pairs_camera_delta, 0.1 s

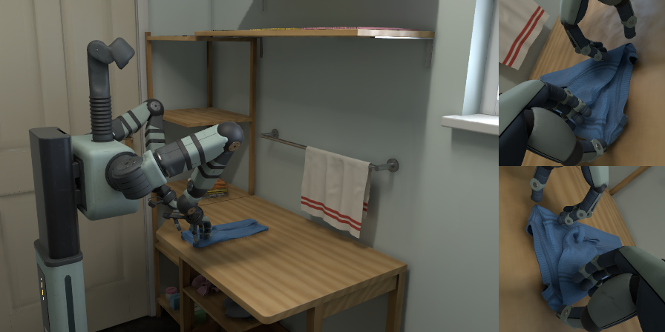R -178 261 1734, 3 95 32, 33 -31 89, 30, tips 12 18 104, 17 61 105, 3 60 105, -11 61 102. L -243 233 1829, 7 97 25, -100 5 8, 30, tips 12 -18 104, 18 -60 105, 3 -61 105, -11 -61 102. Base. Camera 726, 1 -97 -25

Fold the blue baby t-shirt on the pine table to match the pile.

R: position x=+0 y=+5 z=+1 rotation rx=-0.5 ry=+0.0 rz=-0.2 grip=-1 thumb thumb_x=+0 thumb_y=+0 thumb_z=+0 index index_x=+0 index_y=+0 index_z=+0 middle middle_x=+0 middle_y=+0 middle_z=+0 ring ring_x=+0 ring_y=+0 ring_z=+0 | L: position x=+0 y=+7 z=+1 grip=+1 thumb thumb_x=+0 thumb_y=+0 thumb_z=+0 index index_x=+0 index_y=+0 index_z=+0 middle middle_x=+0 middle_y=+0 middle_z=+0 ring ring_x=+0 ring_y=+0 ring_z=+0 | base forward=+0 left=+0 turn_left=+0.0
